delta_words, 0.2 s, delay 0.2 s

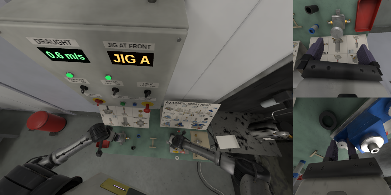R 217 888 19, 0 100 0, 81 0 -59, 28. L -239 693 56, 0 100 0, -95 0 32, 94. Base. Camera 939, 0 90 44, 100 0 0

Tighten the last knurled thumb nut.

R right 0 close 15 L right 0
